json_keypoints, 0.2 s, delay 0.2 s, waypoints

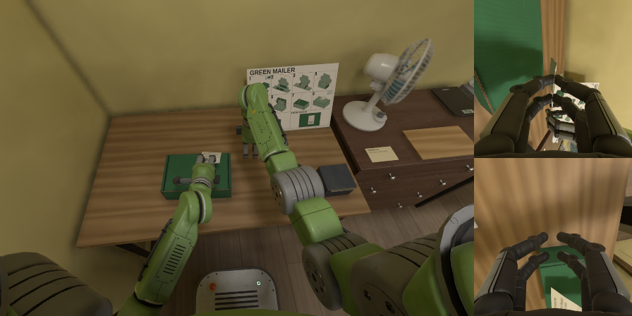R 568 -82 140, -10 0 -99, -99 7 10, 12, tips 19 -15 146, 18 14 146, -18 14 147, -18 -14 146. L 498 74 192, 85 -6 -53, 53 -3 85, 0, tips 18 7 145, 18 -3 146, -18 -5 146, -18 5 146. Base. Camera 104 -1 817, 54 -4 -84, -6 -100 0
{"right": {"points": [580.7, -81.5, 259.5, 584.2, -82.8, 138.5, 552.0, -80.5, 141.9], "thumb": [18.8, -14.5, 146.4], "index": [18.4, 13.9, 146.4], "middle": [-18.4, 14.1, 146.5], "ring": [-18.4, -14.3, 146.5]}, "left": {"points": [396.6, 81.3, 255.9, 503.4, 73.7, 200.8, 492.8, 74.3, 183.9], "thumb": [18.2, 6.7, 145.2], "index": [18.4, -3.2, 146.0], "middle": [-18.4, -5.2, 145.6], "ring": [-18.4, 4.7, 146.0]}, "base": [0.0, 0.0, 0.000]}

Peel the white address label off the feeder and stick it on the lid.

{"right": {"points": [580.6, -84.3, 259.5, 584.1, -84.9, 138.4, 551.8, -82.1, 141.9], "thumb": [18.8, -14.7, 146.4], "index": [18.4, 14.2, 146.5], "middle": [-18.4, 14.0, 146.8]}, "left": {"points": [396.1, 79.4, 256.1, 503.1, 72.2, 201.4, 492.4, 72.9, 184.1], "thumb": [18.3, -16.1, 131.3], "index": [18.4, 31.5, 121.1], "middle": [-18.4, 28.1, 122.5], "ring": [-18.4, -31.5, 119.9]}, "base": [2.7, 15.4, 0.073]}
